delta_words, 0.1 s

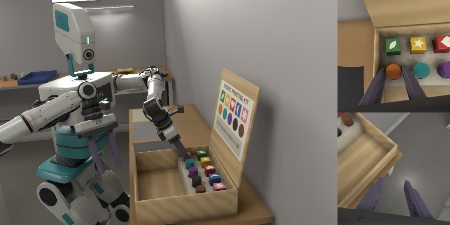R -222 473 845, 24 93 -28, -76 0 -65, 51. L 41 561 1060, 45 88 11, 23 0 -97, 40. Base. Camera 642, -2 33 94, 100 5 0

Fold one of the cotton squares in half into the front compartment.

R right 0 L up 6 open 8 B500500500
